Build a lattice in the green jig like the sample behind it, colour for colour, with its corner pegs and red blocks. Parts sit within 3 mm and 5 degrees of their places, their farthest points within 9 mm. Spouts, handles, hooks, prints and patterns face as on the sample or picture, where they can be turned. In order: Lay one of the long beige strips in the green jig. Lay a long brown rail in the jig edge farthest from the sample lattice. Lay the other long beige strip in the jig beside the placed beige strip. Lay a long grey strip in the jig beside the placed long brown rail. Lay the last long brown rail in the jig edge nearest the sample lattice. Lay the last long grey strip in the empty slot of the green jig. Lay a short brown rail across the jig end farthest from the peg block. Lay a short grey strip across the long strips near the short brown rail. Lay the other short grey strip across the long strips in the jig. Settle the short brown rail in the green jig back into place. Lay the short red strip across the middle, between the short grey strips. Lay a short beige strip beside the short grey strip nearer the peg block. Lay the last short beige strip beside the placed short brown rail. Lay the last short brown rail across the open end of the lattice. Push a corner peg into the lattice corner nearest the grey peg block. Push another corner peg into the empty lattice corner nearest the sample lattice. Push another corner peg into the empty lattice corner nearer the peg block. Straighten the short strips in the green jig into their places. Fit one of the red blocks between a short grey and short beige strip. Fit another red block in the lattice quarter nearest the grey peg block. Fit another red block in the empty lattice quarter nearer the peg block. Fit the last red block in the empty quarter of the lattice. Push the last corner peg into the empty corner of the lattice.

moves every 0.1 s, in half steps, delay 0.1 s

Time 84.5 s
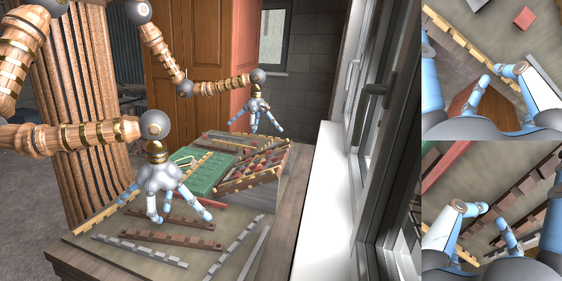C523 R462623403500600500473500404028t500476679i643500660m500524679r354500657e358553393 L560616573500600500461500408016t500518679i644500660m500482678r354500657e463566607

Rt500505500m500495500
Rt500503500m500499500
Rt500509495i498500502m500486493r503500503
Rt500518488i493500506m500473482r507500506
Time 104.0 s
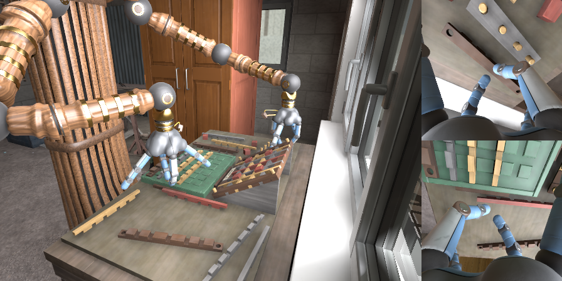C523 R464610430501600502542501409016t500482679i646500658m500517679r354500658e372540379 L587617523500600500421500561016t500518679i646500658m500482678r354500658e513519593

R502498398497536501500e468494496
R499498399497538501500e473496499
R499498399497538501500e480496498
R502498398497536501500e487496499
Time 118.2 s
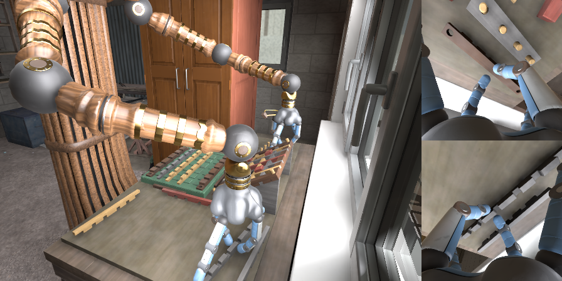C523 R514623372500600500579500438016t500482679i645500659m500518679r354500657e414521375 L587617523500600500421500561016t500518679i646500658m500482678r354500658e513519593

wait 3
R498498504
hold
hold
R499498502
hold
Rt500502500m500497500
Rt500505500m500495500
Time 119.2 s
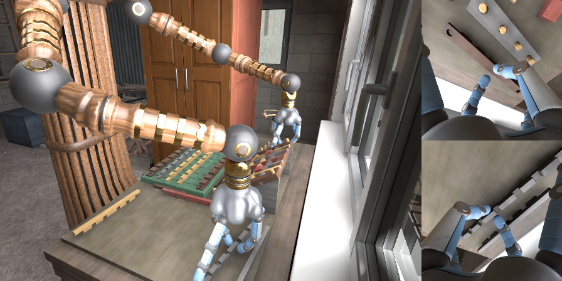C523 R514623373500600500579500438016t500482679i645500659m500518679r354500657e414521375 L587617523500600500421500561016t500518679i646500658m500482678r354500658e513519593

Rm500494500
Rt500505500m500494499
Rt500504497i501500499m500492495r501500501
Rt500514491i498500502m500478486r505500504
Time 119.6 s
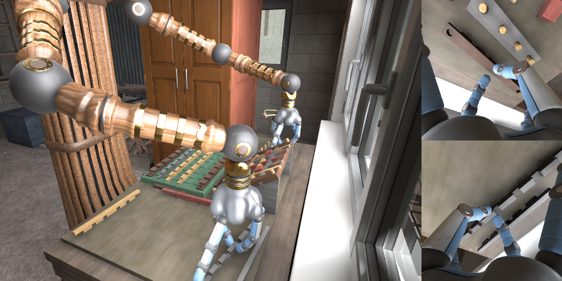C523 R514623373500600500579500438008t500486680i645500659m500514680r354500657e414521375 L587617523500600500421500561016t500518679i646500658m500482678r354500658e513519593

Rt500522484i494500505m500467475r507500506
Rt500524483i491500507m500465473r508500506
R499494502i491500507r508500506
R496480503i494500504r508500506
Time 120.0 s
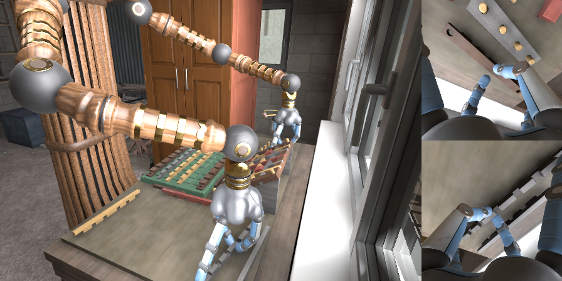C523 R514623373500600500579500438005t500488678i637500665m500512678r360500663e414521375 L587617523500600500421500561016t500518679i646500658m500482678r354500658e513519593

R495460502i497500502r508500505
R490436506500498500500i499500501r508500505
R480420512500496500500r508500505e484466475
R460422519500496500500i501500499r508500505e465468472
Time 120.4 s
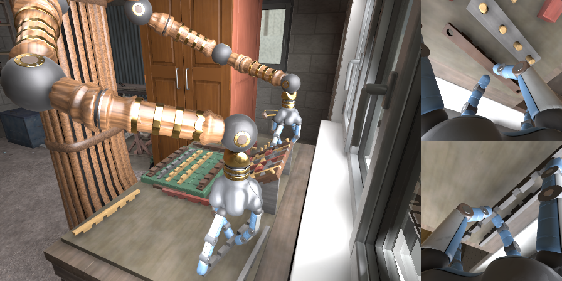C523 R513616373500600500579500439005t500488678i628500672m500512678r370500669e411518372 L587617523500600500421500561016t500518679i646500658m500482678r354500658e513519593

R441436529502494501500r508500505e453480474
R421460539502494501500i499500501r508500504e438494480
R408480547501494503500i496500502e428504485
R407492556501496503500e431510492
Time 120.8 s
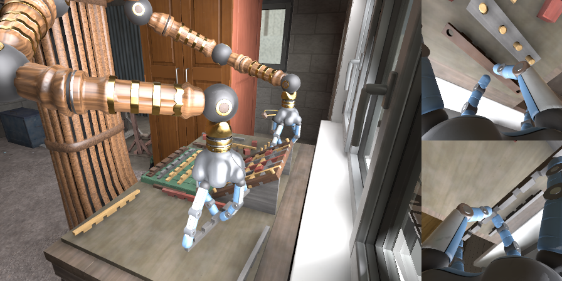C523 R501602379501600500582499442005t500488678i630500670m500512678r376500673e398514366 L587617523500600500421500561016t500518679i646500658m500482678r354500658e513519593

R417500568502496501500r507500503e443514496
R436502586502494501500i493500504
R459500599501494503500
R486500609501494503500
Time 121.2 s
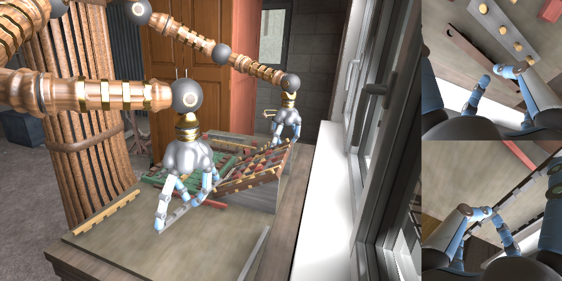C523 R483601396501600500584499446005t500488678i629500670m500512678r379500674e383518365 L587616523500600500421500561016t500518679i646500658m500482678r354500658e513519593

R505500615e552520517
R514500615502496501500e564520521
R516498612502494501500e568522526
R516498612502494501500e570526530
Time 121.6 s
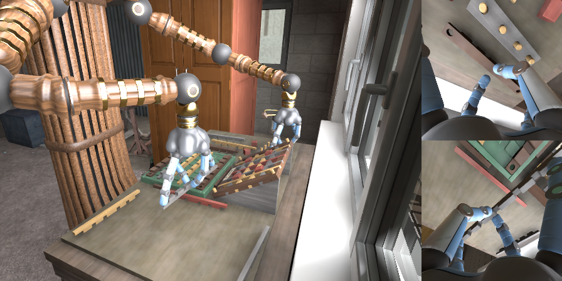C523 R484602420500600500586500449005t500488678i629500670m500512678r379500674e395522369 L587617523500600500421500561016t500518679i646500658m500482678r354500658e513519593

R516498612500494500500e575526534
R516498612500494500500e576526540
R519500611503494499500e574524543
R517508610503494499500e573526550
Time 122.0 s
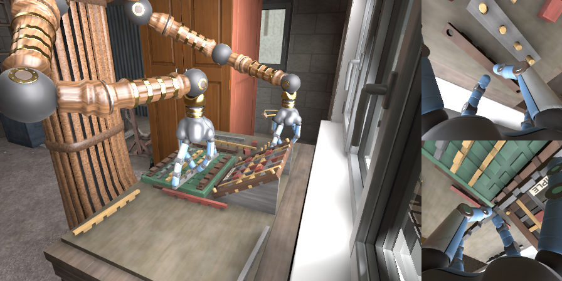C523 R487601441500600500588500452005t500488678i629500670m500512678r379500674e407526375 L587617523500600500421500561016t500518679i646500658m500482678r354500658e513519593

R515518604501496498500e570528555
R511534591501496498500
R510546569501494498500
R505546541
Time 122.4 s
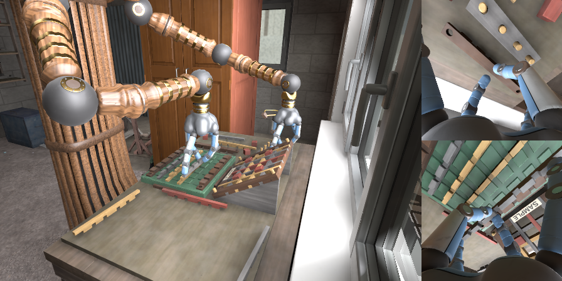C523 R491607466499600500590501456005t500488678i629500670m500512678r379500674e423534389 L587617523500600500421500561016t500518679i646500658m500482678r354500658e513519593

R500538516
R498520504
R498504499
hold
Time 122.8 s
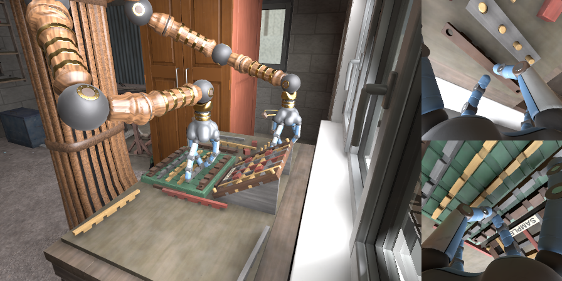C523 R492614470500600500590500457005t500488678i629500670m500512678r379500674e423537391 L587617523500600500421500561016t500518679i646500658m500482678r354500658e513519593

hold
hold
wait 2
R496500498
hold
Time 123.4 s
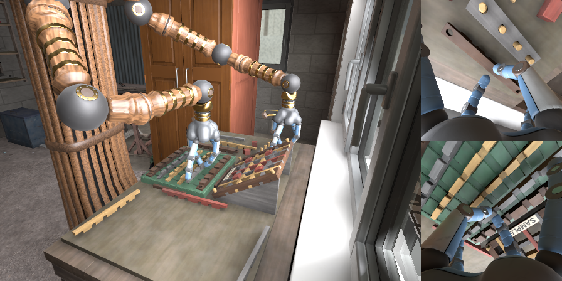C523 R492614469500600500590500457005t500488678i629500670m500512678r379500674e423537391 L587617523500600500421500561016t500518679i646500658m500482678r354500658e513519593

R498498499
hold
hold
Lt500506500m500494500
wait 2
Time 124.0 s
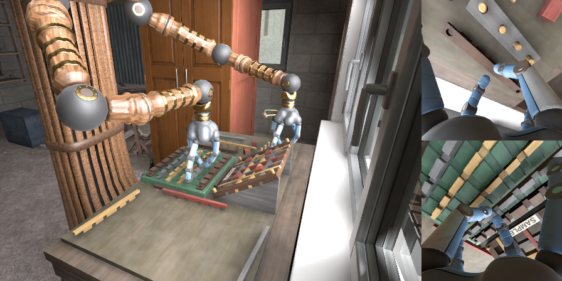C523 R492614469500600501590500457005t500488678i629500670m500512678r379500674e423537391 L587617523500600500421500561022t500521679i646500658m500480678r354500658e513519593

hold
L497502501
R500500500503500499500 L497510501
R502504501 L497516501
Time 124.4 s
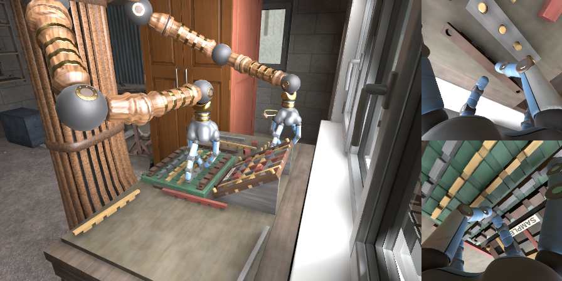C523 R492614469500600501590500457005t500488678i629500670m500512678r379500674e423537391 L587617523500600500421500561028t500524679i646500658m500477678r354500658e513519593

R500508500 L496518500
R498510499 L496518500
R498512499e502498501 L497518501
R497512501 L497512501
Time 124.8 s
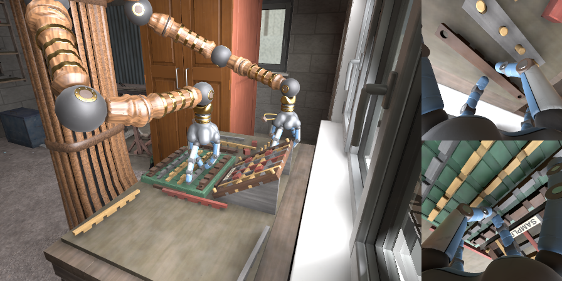C523 R492617469500600502590500457005t500488678i629500670m500512678r379500674e422537391 L587622523500600500421500561028t500524679i646500658m500476678r354500658e512522591

R497510501 L498504499500500500500
R497508501 L497500501
hold
hold
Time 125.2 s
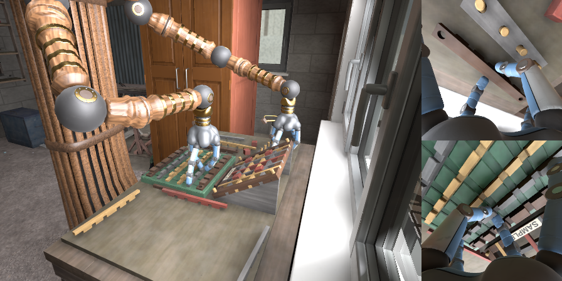C523 R492618469501600502590500457005t500488678i629500670m500512678r379500674e422538392 L587623523500600500421500561028t500524679i646500658m500476678r354500658e512522590

R497500501500500500500
hold
Rt500523485i492500504m500465473r505500503
Lt500495500m500504500
hold
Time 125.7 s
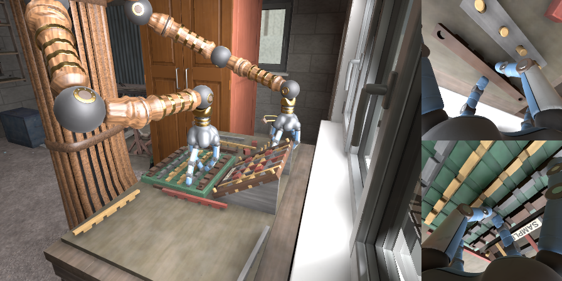C523 R492619469501600503590500457005t500488678i629500670m500512678r379500674e421538391 L587623523500600500421500561027t500523679i646500658m500477678r354500658e512522590

Rt500523484i492500505 Lt500495500m500504500
Lt500499500m500501500
Lt500491495i497500503m500514493r501500501
Lt500481488i493500506m500527483r505500504
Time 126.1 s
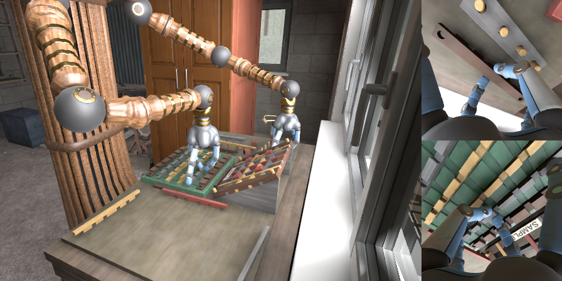C523 R492618469501600503590500457005t500488678i628500671m500512678r379500675e421538391 L587623523500600500421500561020t500519679i645500658m500480679r355500658e512522590

Lt500475483i493500506m500535475r509500507
Li492500506r508500506
R498500499 Lt500477485i492500506r508500506
Li492500506r508500506
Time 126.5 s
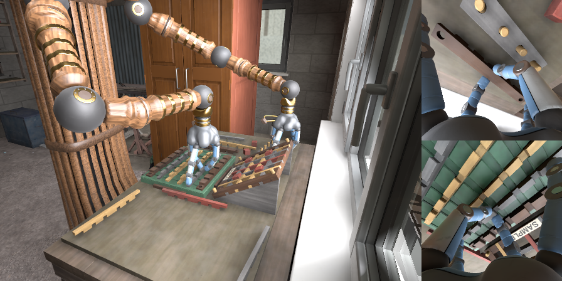C523 R492618469501600503590500457005t500488678i628500671m500512678r379500675e421538391 L587623523500600500421500561017t500517678i637500665m500481678r363500665e512522590

Li492500505r508500505
Li492500505r508500505
Li493500504r508500505
Li508500494r492500494
Li513500490r487500490
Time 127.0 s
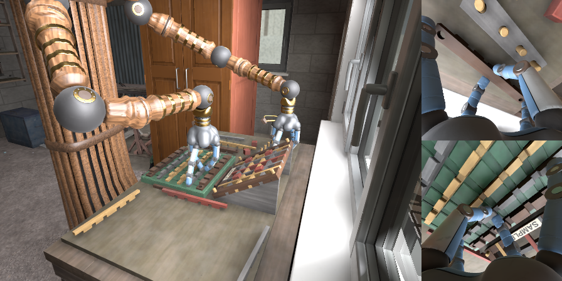C523 R492618469501600503590500457005t500488678i628500671m500512678r379500675e421538391 L587623523500600500421500561017t500517678i630500670m500481678r371500670e512522590

Li513500490r487500490
Li506500496r493500495
Li499500501r500500501
Li496500503r504500503
